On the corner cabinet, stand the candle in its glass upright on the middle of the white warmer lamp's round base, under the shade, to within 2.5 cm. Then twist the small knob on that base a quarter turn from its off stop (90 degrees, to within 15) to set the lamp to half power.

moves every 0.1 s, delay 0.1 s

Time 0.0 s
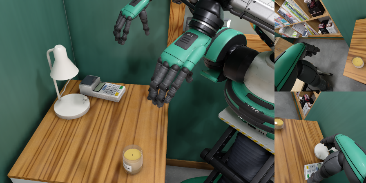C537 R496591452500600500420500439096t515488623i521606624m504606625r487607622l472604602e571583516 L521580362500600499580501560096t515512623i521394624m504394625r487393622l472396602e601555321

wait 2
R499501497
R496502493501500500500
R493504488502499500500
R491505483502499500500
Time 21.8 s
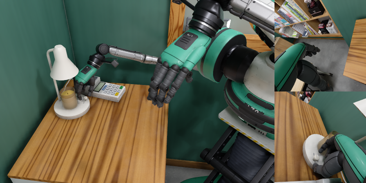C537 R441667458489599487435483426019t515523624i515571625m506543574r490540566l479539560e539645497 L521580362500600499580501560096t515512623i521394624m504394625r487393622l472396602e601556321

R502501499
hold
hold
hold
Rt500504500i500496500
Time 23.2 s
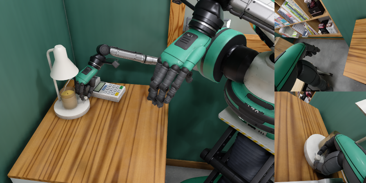C537 R442667458489599487435483426006t515531624i516562626m506543574r490540566l479539560e540646497 L521580362500600499580501560096t515512623i521394624m504394625r487393622l472396602e601556321

Rt500504500
Rt501510497i502487496m500500499r500500499l500500499
Rt502522491i504474490m500500497r500500497l500500497
Rt503530486i506466484l501500497
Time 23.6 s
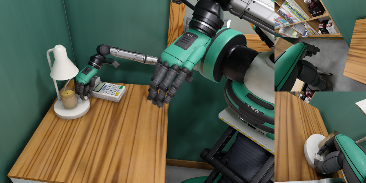C537 R442667458489599487435483426003t516534624i517560625m506544573r490540565l479539559e540646497 L521580362500600499580501560096t515512623i521394624m504394625r487393622l472396602e601556321

R500500500500502500500t503530486m500500497r500500497
R501500499500507500500m500500497r500500497l501501497
R501500500500512500500m500500497
R500500500500515500500t505528487i505470485m500500497r500500497l500500498
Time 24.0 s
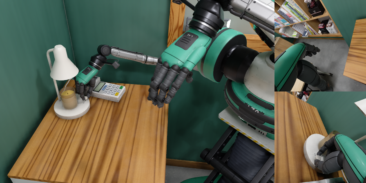C537 R442667457488599488428483433001t514535624i517559625m506544569r490540561l479540555e541647497 L521580362500600499580501560096t515512623i521394624m504394625r487393622l472396602e601556321

R500501500500517500500t505526489i504472487m500500497r500500497l500500498
R500501501500519500500t506525489i504474488m500500497l500500498
R500501501500519500500t507524490i504475489m500500497r500501498l500501498
R500501501499519500500t508523491i503476490m500500497r500501498l500501498
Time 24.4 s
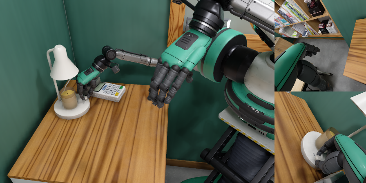C537 R442667457485599492413483453001t512534624i517559625m506544566r490540558l479540553e545650497 L521580362500600499580501560096t515512623i521394624m504394625r487393622l472396602e601556321

R500501501499519500500t508522491i504477490
R501501501500519500500t506521491i504477490m500501498r500501499l500501499
R501501501500519500500t504520492i504478491
R501501501500519500500t503519493i504478491r499501499
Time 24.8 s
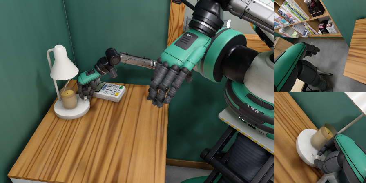C537 R442667458483598496404483479002t516535623i517559626m506545563r490541557l478541551e546652495 L521580362500600499580501560096t515512623i521394624m504394625r487393622l472396602e601556321

R501501500500519499500i503477490r499501499
R501502500500519499500
R501502501500519499500
R501502501500518499500
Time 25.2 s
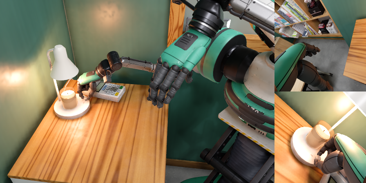C537 R442667457483598500402483505002t517535624i516559626m506545563r490542556l478542551e545654493 L521580362500600499580501560096t515512623i521394624m504394625r487393622l472396602e601556321

R501502501500518499500
R502502501500519499500t502521492r500501500
R502502501500520500500
R502502501500519500500
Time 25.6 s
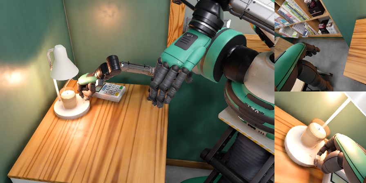C537 R442667457483598505407482531002t517535624i516559626m506545563r490542556l478542551e541655489 L520581362500600499580501560096t515512623i521394624m504394625r487393622l472396602e601556321

R502502502500519499500
R501502502500519498500
R501502501500519499500
R501502501500519499500t498520492i504476489
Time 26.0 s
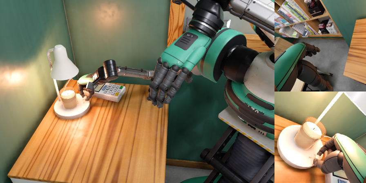C537 R442666457485598509419482555002t519535624i516559626m506545563r490543556l478542551e535655484 L521580362500600499580501560096t515512623i521394624m504394625r487393622l472396602e601556321

R502503502500518499500
R502503502500515499500
R501503501500510498500t500522492i502475489
hold
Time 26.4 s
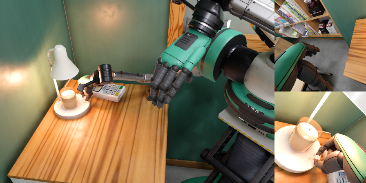C537 R442666456487598512432483571002t516534624i518559626m506545563r490543556l478542551e531655479 L521581362500600499580501560096t515512623i521394624m504394625r487393622l472396602e601556321

R502503502t502523491i502475488
Rt502522491
Ri503475489
Rt501511496i501487495
